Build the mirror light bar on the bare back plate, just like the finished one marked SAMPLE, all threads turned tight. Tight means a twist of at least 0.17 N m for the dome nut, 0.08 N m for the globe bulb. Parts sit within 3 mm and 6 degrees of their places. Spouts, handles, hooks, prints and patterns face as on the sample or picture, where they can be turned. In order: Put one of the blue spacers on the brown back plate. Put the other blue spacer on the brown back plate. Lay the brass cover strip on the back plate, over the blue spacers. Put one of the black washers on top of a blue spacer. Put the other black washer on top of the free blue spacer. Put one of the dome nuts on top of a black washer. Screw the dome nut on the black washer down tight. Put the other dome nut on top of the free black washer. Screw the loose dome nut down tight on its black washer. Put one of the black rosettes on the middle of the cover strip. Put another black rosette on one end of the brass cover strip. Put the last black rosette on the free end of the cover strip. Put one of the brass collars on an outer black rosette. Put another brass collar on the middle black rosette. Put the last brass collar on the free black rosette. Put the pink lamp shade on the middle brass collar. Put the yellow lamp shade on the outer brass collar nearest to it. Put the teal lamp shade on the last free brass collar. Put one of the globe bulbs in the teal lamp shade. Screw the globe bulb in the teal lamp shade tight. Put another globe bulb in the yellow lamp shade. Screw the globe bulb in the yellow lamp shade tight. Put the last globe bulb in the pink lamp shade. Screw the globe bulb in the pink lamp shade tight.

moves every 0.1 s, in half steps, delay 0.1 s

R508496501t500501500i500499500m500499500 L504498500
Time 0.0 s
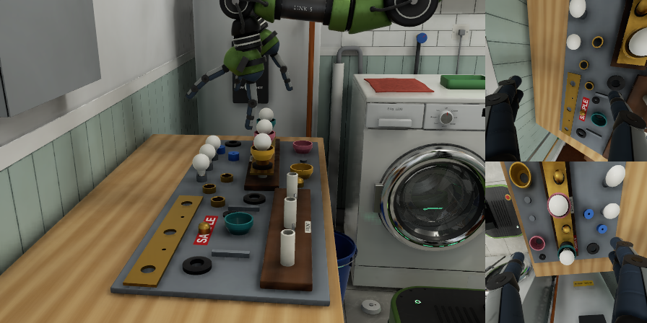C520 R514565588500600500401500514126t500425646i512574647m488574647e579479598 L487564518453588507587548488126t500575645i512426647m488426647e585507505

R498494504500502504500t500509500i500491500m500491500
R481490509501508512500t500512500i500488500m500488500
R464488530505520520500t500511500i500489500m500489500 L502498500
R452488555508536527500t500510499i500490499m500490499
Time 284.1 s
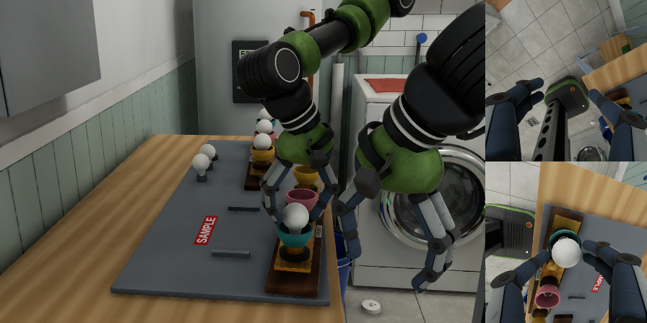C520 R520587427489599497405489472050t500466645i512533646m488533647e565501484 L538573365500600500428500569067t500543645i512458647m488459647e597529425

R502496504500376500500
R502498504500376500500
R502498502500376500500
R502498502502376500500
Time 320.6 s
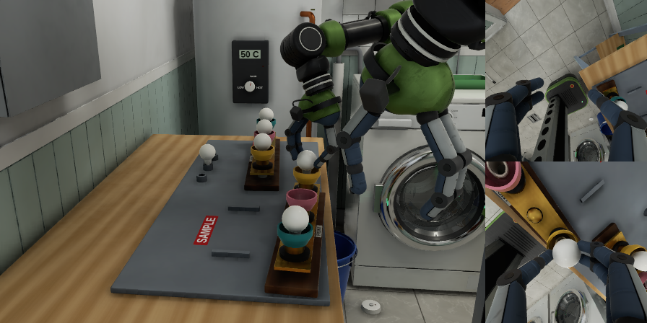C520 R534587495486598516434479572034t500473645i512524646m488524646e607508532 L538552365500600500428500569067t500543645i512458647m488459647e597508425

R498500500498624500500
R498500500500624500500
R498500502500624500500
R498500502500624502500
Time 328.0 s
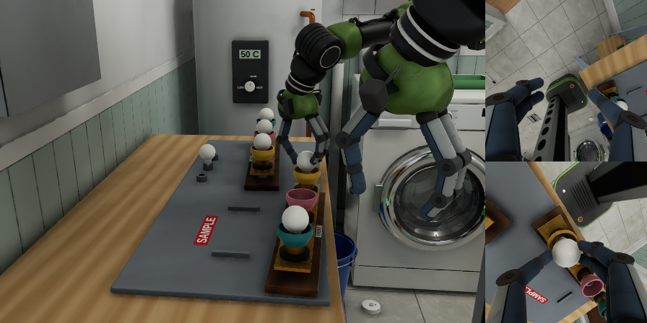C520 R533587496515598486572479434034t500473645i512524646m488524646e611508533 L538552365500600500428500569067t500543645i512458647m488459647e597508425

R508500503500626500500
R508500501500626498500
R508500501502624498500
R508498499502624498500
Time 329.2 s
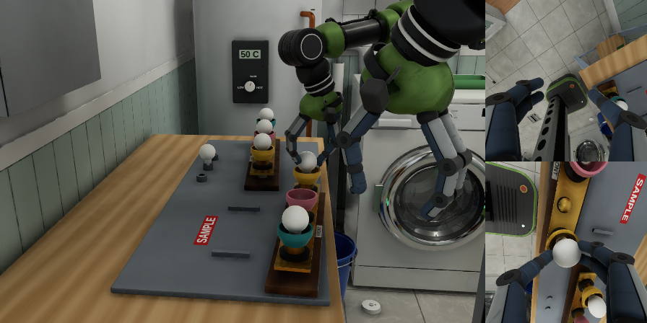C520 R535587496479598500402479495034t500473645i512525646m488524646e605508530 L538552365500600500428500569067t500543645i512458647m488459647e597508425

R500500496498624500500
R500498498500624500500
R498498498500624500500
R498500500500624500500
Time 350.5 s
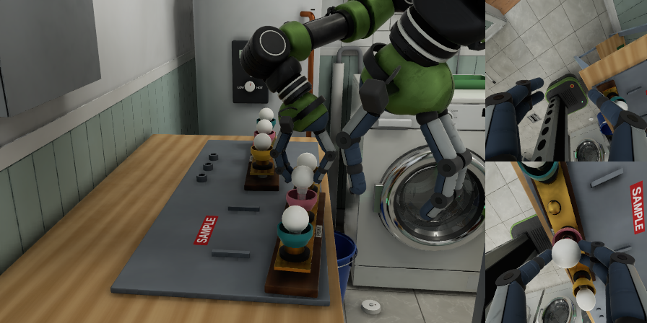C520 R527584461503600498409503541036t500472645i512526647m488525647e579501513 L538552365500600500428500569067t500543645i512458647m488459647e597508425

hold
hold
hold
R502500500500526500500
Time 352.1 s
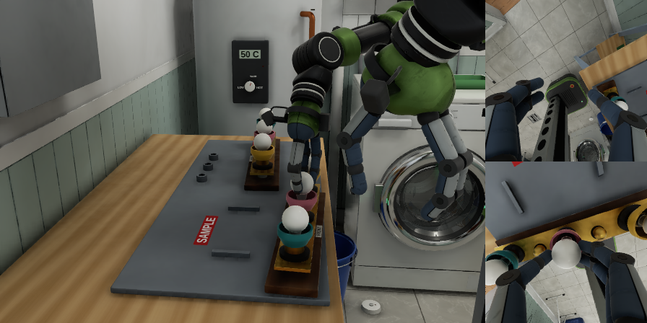C520 R527587461499600498548502588036t500472645i512526647m488525647e603508527 L539552365500600500428500569067t500543645i512458647m488459647e597508425

hold
R500500502500508502500
hold
hold
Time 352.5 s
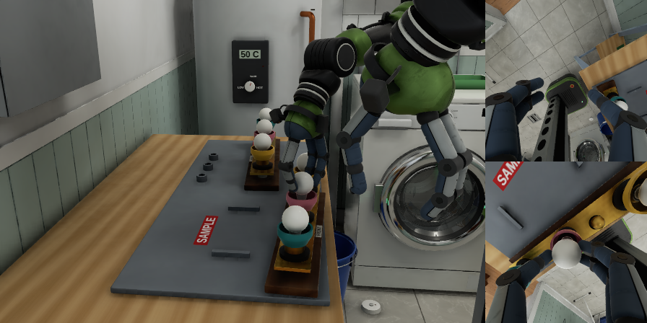C520 R527587461498600498569503573036t500473645i512526647m488525647e604508528 L538552365500600500428500569067t500543645i512458647m488459647e597508425

Rt500507498i500495499m500495498
Rt500502500i500498500m500498500
Rt500499500i500501500m500501500
R502500502500494500500t500498500i500502500m500502500
R502500502500472498500t500496500i500503500m500503500
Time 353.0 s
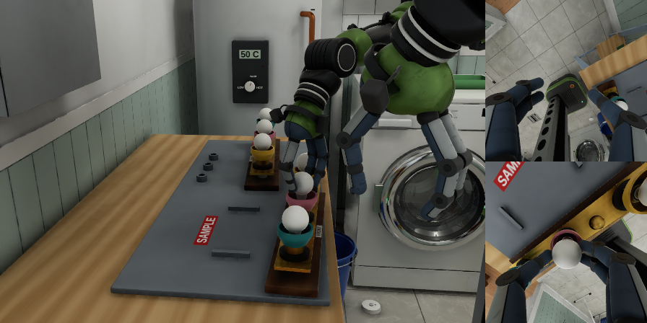C520 R527587461497600498569503573038t500472645i512527647m488526647e604508528 L538552365500600500428500569067t500543645i512458647m488459647e597508425

R502500502502444498500t500496500i500504500m500504500
R502498502502416500500t500495500i500505500m500506500
R502498500500398500500t500497500
R502496498498384500500
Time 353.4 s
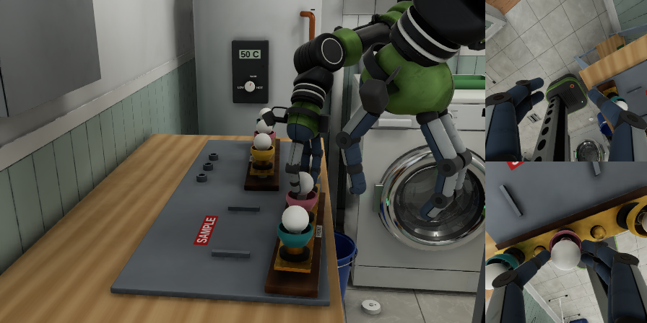C520 R527587461499600499538501593047t500467645i512531647m488531647e602508527 L538552365500600500428500569067t500543645i512458647m488459647e597508425

R500496498498378500500
R500496500500374500500
R502498500500374500500
R502498500500374500500
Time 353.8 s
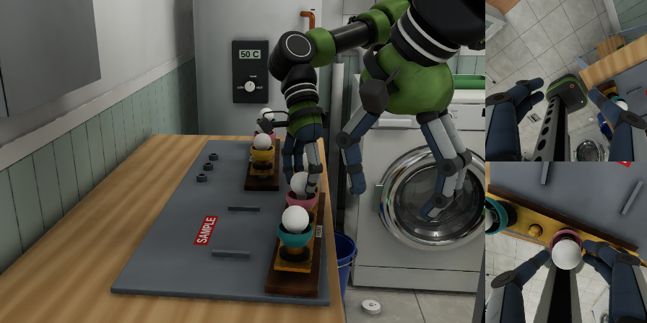C520 R527587461500600499463501593050t500466645i512533647m488533647e593506522 L538552365500600500428500569067t500543645i512458647m488459647e597508425

R504498502502374500500
R502496504502374500500
R502496502502374500500
R502498502502374500500
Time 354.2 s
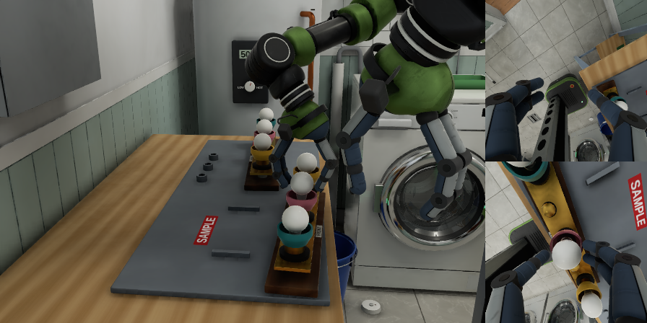C520 R527587461500600499408500539050t500466645i512533647m488533647e580501514 L538552365500600500428500569067t500543645i512458647m488459647e597508425

R504498502502374500500
R504498502502376500500
R502496502500376500500
R502498502500376500500
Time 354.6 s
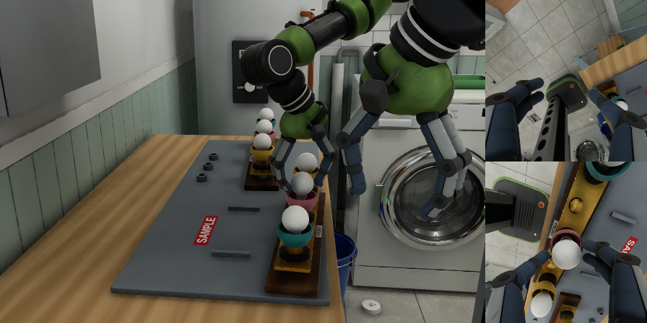C520 R527587461500600500407500462050t500466645i512533647m488533647e573496504 L538552365500600500428500569067t500543645i512458647m488459647e597508425

R502498502500374500500
R504498502502374500500
R504498502502374500500
R502498502500374502500
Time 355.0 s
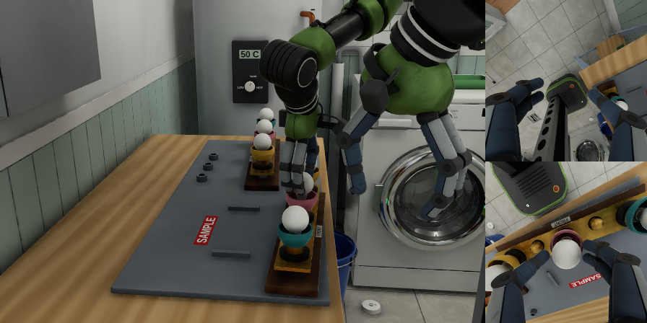C520 R527587461500600499461499408050t500466645i512533647m488533647e576495500 L538552365500600500428500569067t500543645i512458647m488459647e597508425

R500498502500374502500
R502498504500376502500
R502498502502376502500
R502500502500374502500
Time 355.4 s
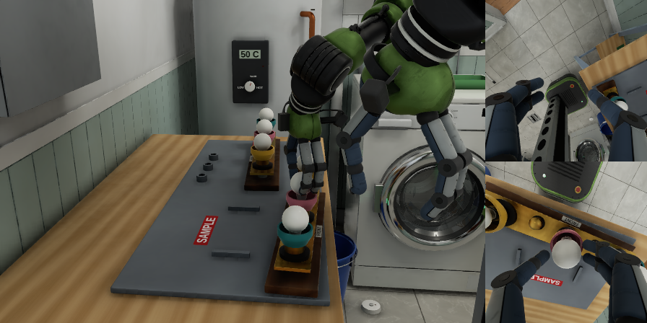C520 R527587461501600499538499408050t500466645i512533647m488533647e586501505 L538552365500600500428500569067t500543645i512458647m488459647e597508425

R502500502500374502500
R502500502500374502500
R502498500500376502500
R502498502500378502500
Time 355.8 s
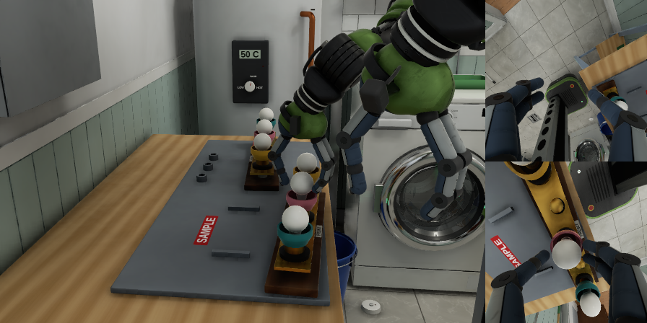C520 R527587461501600500593499462050t500466645i512533647m488533647e596506516 L538552365500600500428500569067t500543645i512458647m488459647e597508425

R502498502498380500500
R502500502498386502500
R500498500498396502500
R500498500498426504500
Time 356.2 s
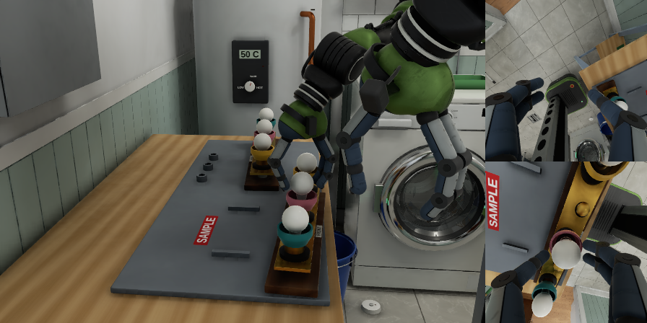C520 R527587461501600500594499535050t500466645i512533647m488533647e602508524 L538552365500600500428500569067t500543645i512458647m488459647e597508425

R500496500498462502500
R502500502
R502500502500496500500
hold
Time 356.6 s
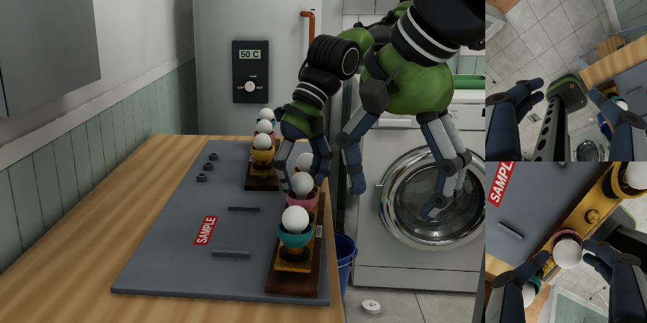C520 R527587461500600500582500557050t500466645i512533647m488533647e603508526 L538552365500600500428500569067t500543645i512458647m488459647e597508425

hold
Rt500501500i500498500m500498500
Rt500505500i500495500m500495500
hold
Rt500505500i500495500m500494500
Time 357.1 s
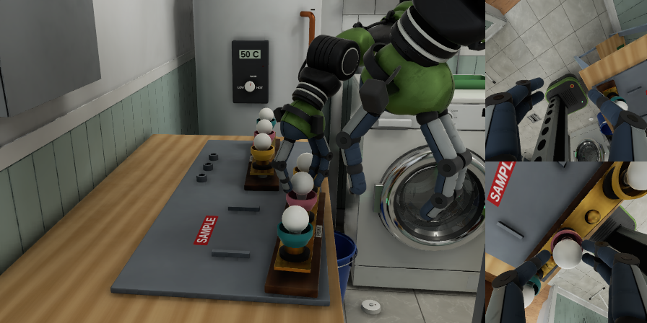C520 R526587461500600500582500557045t500468645i512530647m488530647e603508526 L538552365500600500428500569067t500543645i512458647m488459647e597508425

Rt500505500i500494500m500494500
Rt500505500i500499500m500494500
R502498502t500501500i500499499m500498499
Rt500503499i500496499m500496499
Rt500506498i500493498m500494498
Rt500509498i500492499m500492498
R502498502500502500500t500508498i500493498
R504498502500522500500t500508498i500493498m500492498
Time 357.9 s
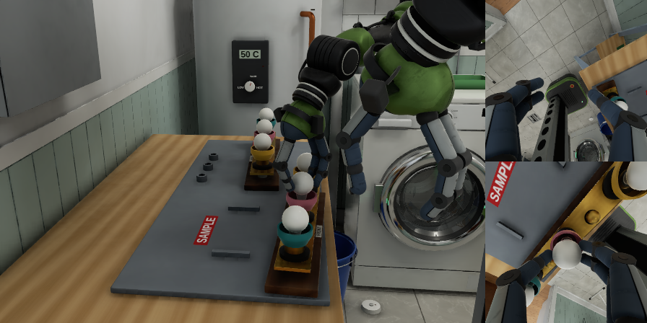C520 R527587461500600500582500557037t500473645i512527647m488527647e603508526 L538552365500600500428500569067t500543645i512458647m488459647e597508425

R504498504500548500500
R504498504500578500500
R502498504502598500500
R502498502502612500500
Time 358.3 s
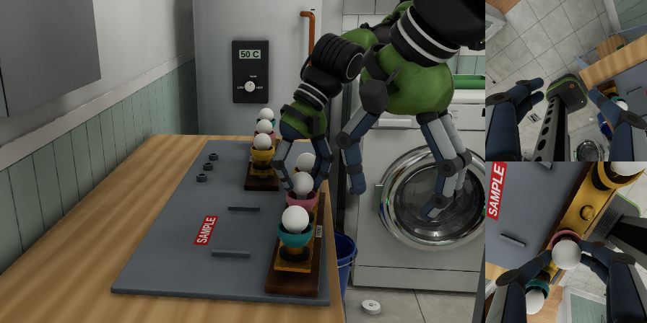C520 R527587461501600500594500535037t500472645i512526646m488526647e603508525 L538552365500600500428500569067t500543645i512458647m488459647e597508425

R502498504502620500500
R502498504500624502500
R502498502500626502500
R502498502500626500500
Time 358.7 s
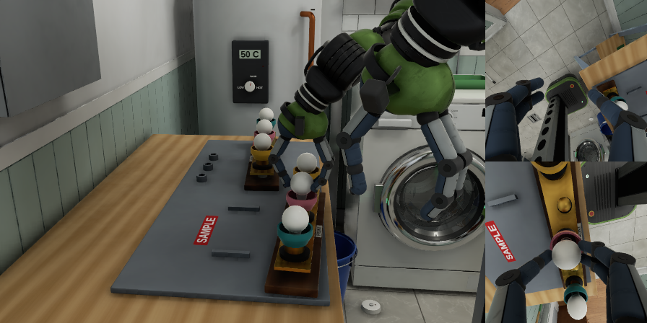C520 R527587461501600500593499464036t500472645i512526646m488526647e597506518 L538552365500600500428500569067t500543645i512458647m488459647e597508425

R502498502502626500500
R502498504502626498500
R502498504502626498500
R502498502500626498500
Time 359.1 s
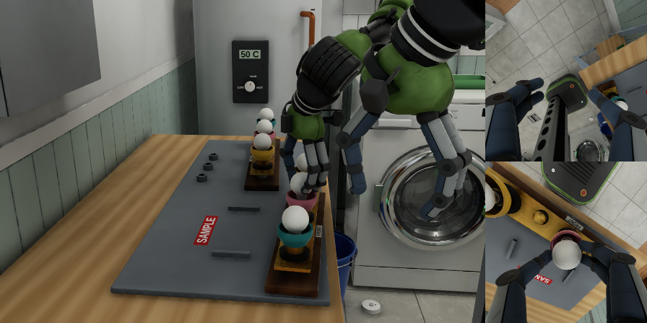C520 R527587461500600500540500408036t500473645i512526646m488526647e588502507 L538552365500600500428500569067t500543645i512458647m488459647e597508425

R504498502500624500500
R504498502500624500500
R504498502500626500500
R502498502500626498500
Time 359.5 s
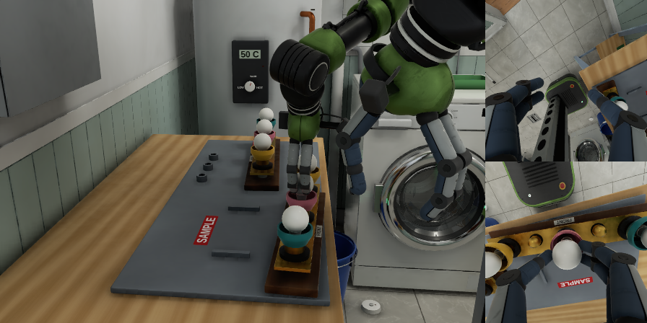C520 R527587461499600500463500407036t500473645i512526646m488526647e577496500 L538552365500600500428500569067t500543645i512458647m488459647e597508425

R502498502498626498500
R502498502498626500500
R502498502500626500500
R502498502500626500500
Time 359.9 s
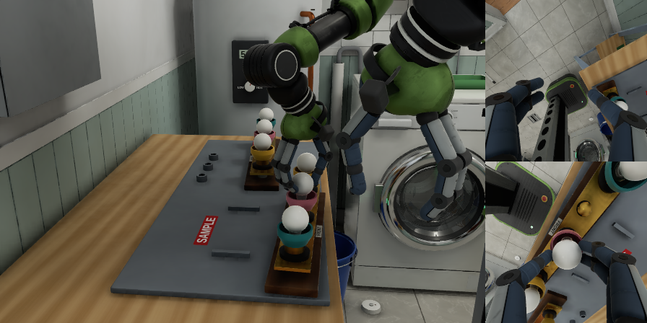C520 R527587461500600500408500461036t500473645i512526646m488526647e573495503 L538553365500600500428500569067t500543645i512458647m488459647e597508425

R502498502498626500500
R502498502498626502500
R502498502498626502500
R502498502498628502500
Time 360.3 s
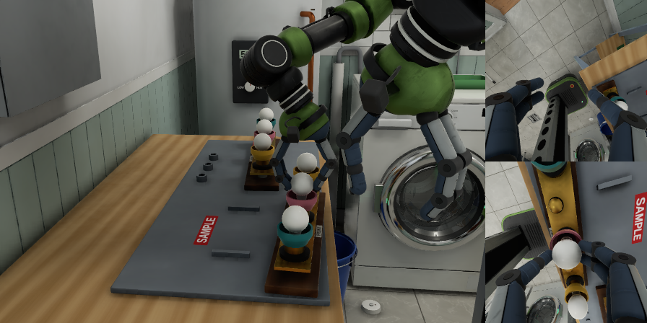C520 R527588461501600501407500537036t500473645i512526646m488526647e578500512 L538552365500600500428500569067t500543645i512458647m488459647e597508425

R502498502498628502500
R502498502500628502500
R502500502500626502500
R502498502500626504500
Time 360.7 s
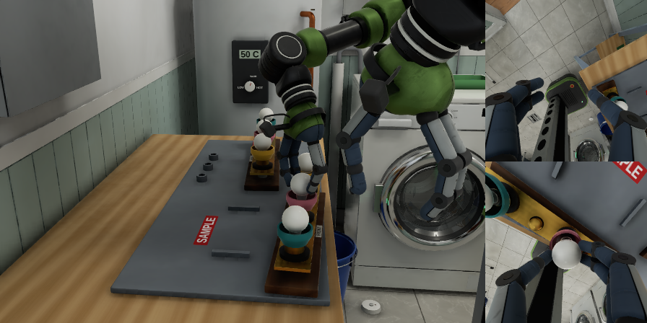C520 R527588461501600501461500592036t500473645i512526646m488526647e590505520 L538552365500600500428500569067t500543645i512458647m488459647e597508425

R502498504500624504500
R502498504500618504500
R502498502500608504500
R500498502498584506500t500510498i500495500m500494499
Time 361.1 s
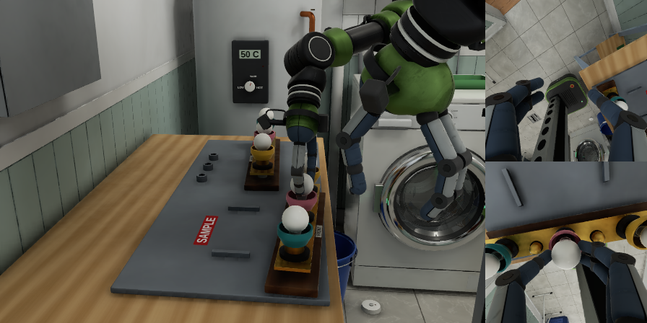C520 R527588461502600501537498593036t500472645i512525646m488525647e600507525 L538552365500600500428500569067t500543645i512458647m488459647e597508425

R500498500498548506500
R500496502500520504500
hold
R502498502
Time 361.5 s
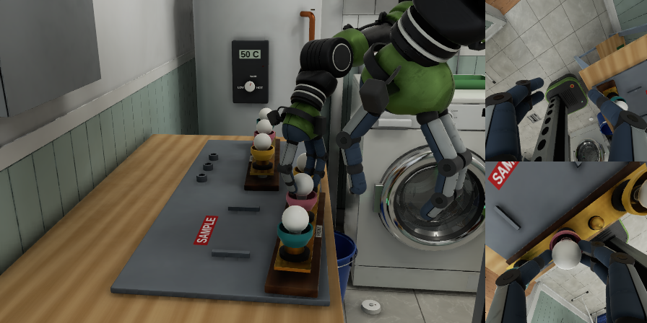C520 R527588461501600499569500573036t500473645i512526647m488526647e603508527 L538552365500600500428500569067t500543645i512458647m488459647e597508425

hold
R502498502
Rt500505499i500497499m500496499
Rt500501500i500499500m500499500
Rt500499500i500501500m500501500
Rt500497500i500503500m500503500
R502498502500486500500t500496500i500504500m500504500
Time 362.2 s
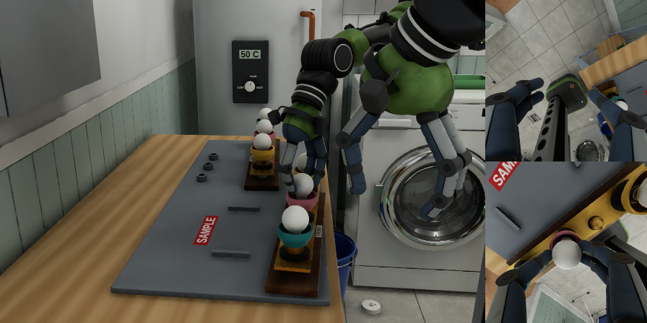C520 R527588461500600500569500573038t500472645i512527647m488527647e603508527 L538552365500600500428500569067t500543645i512458647m488459647e597508425

R504500502500460500500t500494500i500506500m500507500
R504500502500432500500t500496500m500505500
R502498500500408500500t500498500
R500496500498392500500i500501499
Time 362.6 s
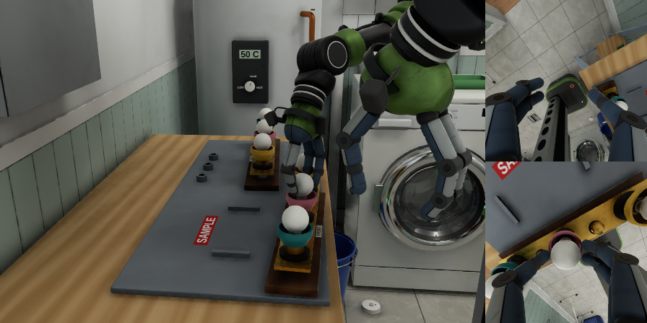C520 R527588461500600501552499585049t500466645i512532647m488532647e602508526 L538552365500600500428500569067t500543645i512458647m488459647e597508425

R500498500498382500500m500500499
R500498500498376500500
R502498500498374500500
R502498500498374500500
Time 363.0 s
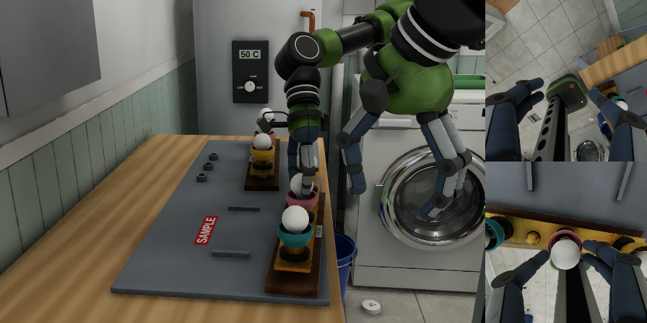C520 R527588461500600501484499599050t500466645i512533646m488533647e594506522 L538552365500600500428500569067t500543645i512458647m488459647e597508425

R504498502500374500500
R504498502500374500500
R504496502500374498500
R502496502500376498500
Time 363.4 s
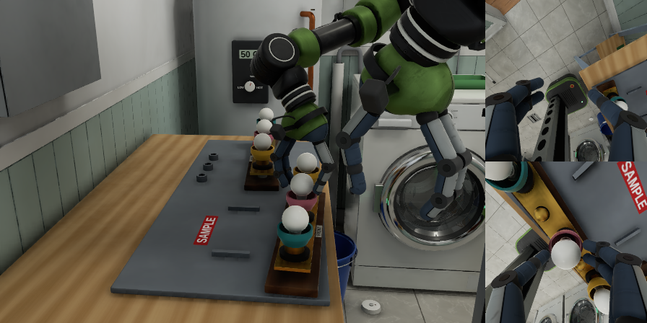C520 R527588461499600500419499558050t500466645i512533646m488533646e582502515 L538552365500600500428500569067t500543645i512458647m488459647e597508425

R502498502502376498500
R502498502502374500500
R502498502500374500500
R504498502500374500500
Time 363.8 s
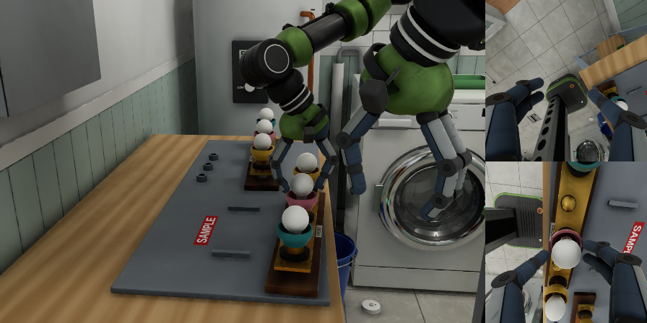C520 R527588461499600500401499483050t500466645i512533646m488533646e573496506 L538552365500600500428500569067t500543645i512458647m488459647e597508425

R504498502500376500500
R504498502502376500500
R502498502502374500500
R502498502502374500500
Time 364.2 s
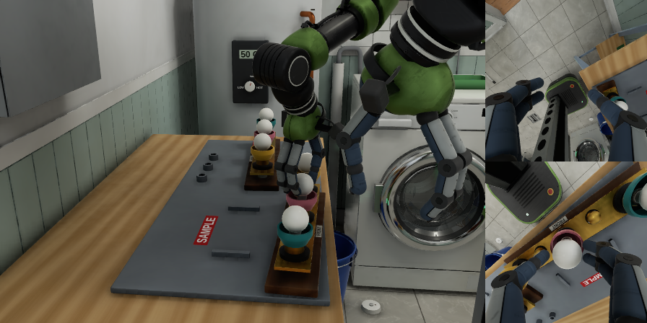C520 R527588462500600499442499418050t500466645i512533646m488533646e575495501 L538552365500600500428500569067t500543645i512458647m488459647e597508425

R500498502500374500500
R502498502500376500500
R502498502500374502500
R502500502500374502500
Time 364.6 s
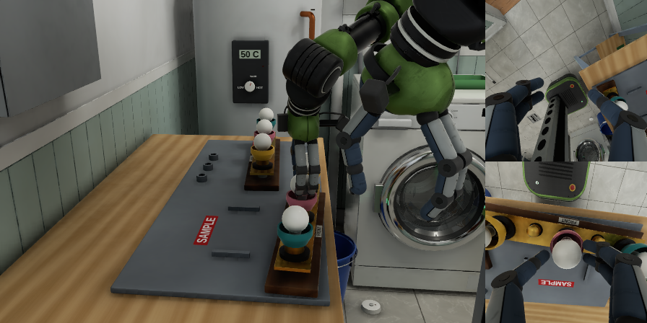C520 R527588461501600499517499402050t500466645i512533646m488533646e584500504 L538552365500600500428500569067t500543645i512458647m488459647e597508425

R502500502500374502500
R502498502500376502500
R502498502500376502500
R502498502500376502500
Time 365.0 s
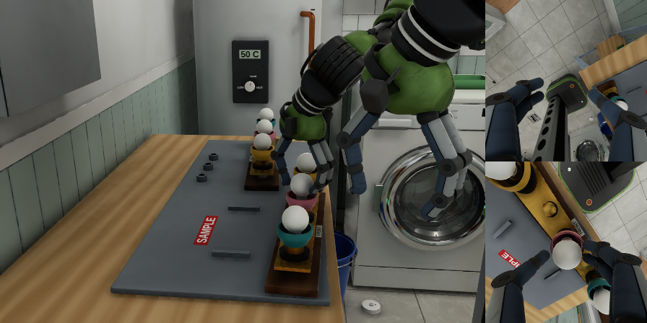C520 R527588461501600500582499443050t500466645i512533646m488533646e594505514 L538552365500600500428500569067t500543645i512458647m488459647e597508425

R502500502500378502500
R502500500498382502500
R502498500498390502500
R500496500498406502500
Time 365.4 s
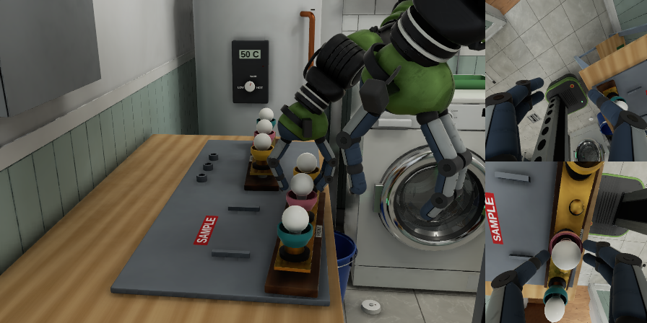C520 R527588461501600501599499516050t500466645i512533646m488533646e601507523 L538552365500600500428500569067t500543645i512458647m488459647e597508425

R500498502498440502500
R498498502498472502500
hold
hold
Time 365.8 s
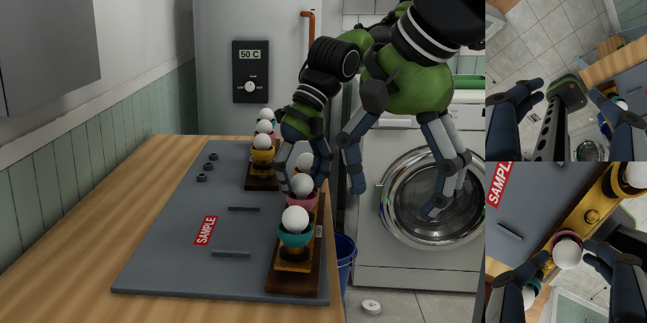C520 R526588461500600500583500556050t500466645i512533646m488533646e603508526 L538552365500600500428500569067t500543645i512458647m488459647e597508425

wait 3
R504500502
R506500502
hold
R504498502
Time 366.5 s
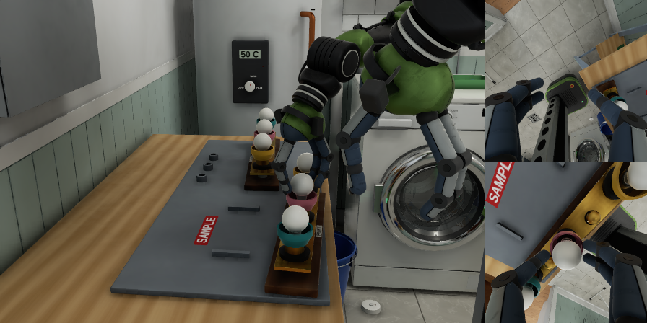C520 R527588461500600500582500557050t500466645i512533646m488533646e603508527 L538552365500600500428500569067t500543645i512458647m488459647e597508425

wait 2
Rt500505500i500495500m500496500
hold
Rt500505500m500496500
Rt500505500i500495500m500496500
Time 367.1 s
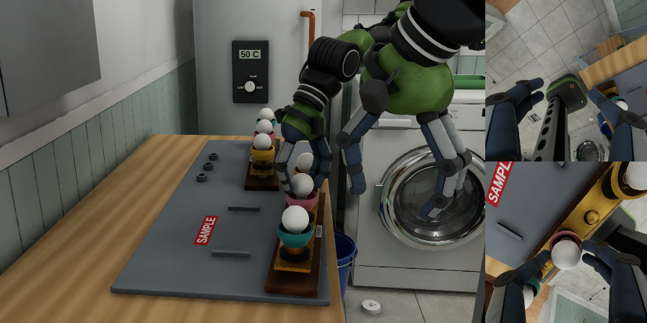C520 R527588461500600500582500557044t500469645i512530646m488531646e604508527 L538552365500600500428500569067t500543645i512458647m488459647e597508425

Rt500499500i500496500m500496500
Rt500499500i500496500m500496500
Ri500501500m500496500
Ri500501500m500496500
Rt500503500i500499500m500499500
Rt500506498i500495499m500498499
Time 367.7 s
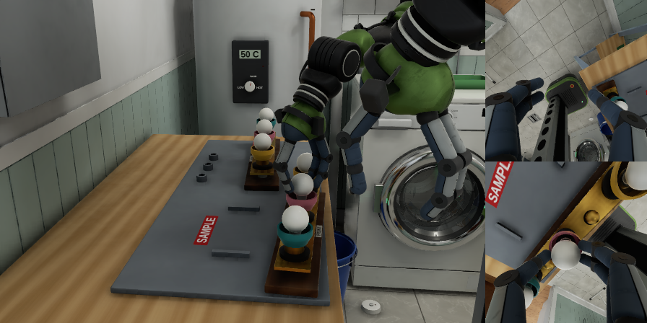C520 R527588461500600500582500557040t500469646i512527646m488526647e604508527 L538552365500600500428500569067t500543645i512458647m488459647e597508425

R502500502500506500500
R502500500500530500500t500504499i500497499m500497499
R502498500502560500500t500505499i500497499m500496499
R500496500502586500500i500496499
R500496500500604500500t500507499m500495499
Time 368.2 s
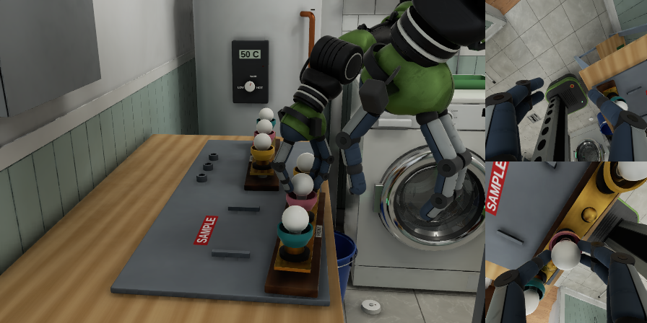C520 R527588461501600500591499542038t500471645i512525646m488526646e603508526 L538552365500600500428500569067t500543645i512458647m488459647e597508425

R500498500500616502500i500495499
R500498502500622502500t500507499
R500498502500626502500t500508499i500494499m500494499
R500498502500626502500m500493499
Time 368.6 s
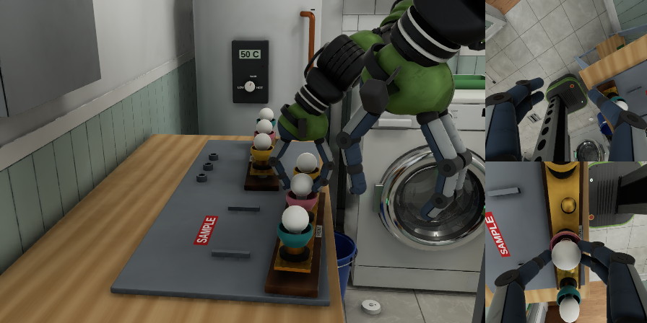C520 R527588461501600500597499475037t500472645i512525646m488526646e598507519 L538552365500600500428500569067t500543645i512458647m488459647e597508425

R502498502502626500500t500507498
R502498502502626500500i500492498m500492498
R502498502500626500500
R502498502500626500500
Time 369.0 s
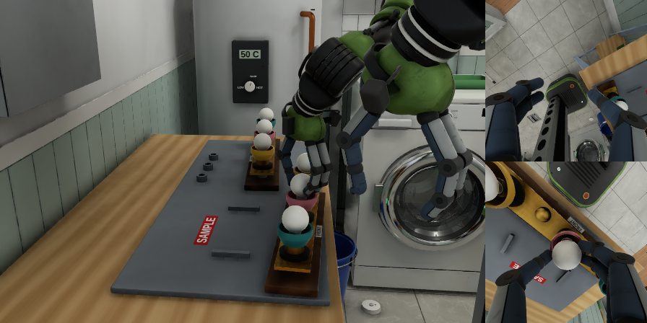C520 R527588461500600500551500414036t500472645i512526646m488526647e589502508 L538552365500600500428500569067t500543645i512458647m488459647e597508425

R502498502500626498500
R502498502500626498500
R502498502500626498500
R502498502498626498500
